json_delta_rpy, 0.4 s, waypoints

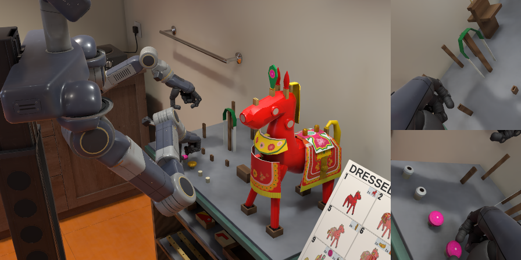R 377 212 26, 3 3 -100, 68 74 4, 11, tips 17 28 106, 18 64 108, 6 44 72, -10 40 64, -22 39 58. L 415 367 145, 4 -1 -100, -99 13 -4, 21, tips 17 -22 107, 17 -72 107, 6 -43 74, -10 -40 66, -21 -39 59. Base. Camera 134 -1200 832, 18 88 -44, 98 -21 -4

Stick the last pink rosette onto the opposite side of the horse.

{"right": {"position": {"x": 12.6, "y": -12.2, "z": 52.2}, "grip": 0.00, "thumb": {"thumb_x": 0.5, "thumb_y": 5.5, "thumb_z": -1.6}, "index": {"index_x": 0.5, "index_y": -6.8, "index_z": -2.2}, "middle": {"middle_x": 0.0, "middle_y": 0.0, "middle_z": -4.6}, "ring": {"ring_x": 0.0, "ring_y": 0.5, "ring_z": -2.7}, "little": {"little_x": 0.9, "little_y": 1.0, "little_z": -2.7}}, "left": {"position": {"x": -8.6, "y": -15.6, "z": -11.5}, "rotation": {"roll": -0.5, "pitch": -0.1, "yaw": 0.1}, "thumb": {"thumb_x": -0.5, "thumb_y": 0.4, "thumb_z": -0.8}, "index": {"index_x": -0.5, "index_y": 0.7, "index_z": -0.2}, "middle": {"middle_x": 0.0, "middle_y": 0.1, "middle_z": 0.2}, "ring": {"ring_x": 0.4, "ring_y": -0.6, "ring_z": 0.1}, "little": {"little_x": 0.6, "little_y": -0.7, "little_z": -0.3}}, "base": {"forward": 0.3, "left": 0.2, "turn_left": 0.0}}
